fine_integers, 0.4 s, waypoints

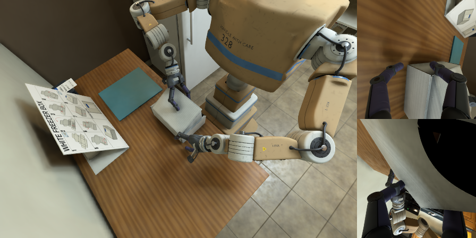R 397 -35 937, 28 66 -70, -93 -1 -38, 47, tips 0 -33 145, 0 30 146. L 509 80 873, 27 -61 -74, 16 -73 66, 57, tips 0 38 146, 0 -37 146. Base. Camera 634 281 1574, -25 -39 -89, -75 66 -8
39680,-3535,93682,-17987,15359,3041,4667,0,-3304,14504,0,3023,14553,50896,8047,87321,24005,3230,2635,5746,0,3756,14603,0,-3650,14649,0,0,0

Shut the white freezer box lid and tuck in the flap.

39521,-3539,93517,-18023,15410,3115,3876,0,-3253,14561,0,3398,14615,50909,8063,87331,24006,3230,2645,5655,0,3651,14603,0,-3637,14620,-3,-6,-1
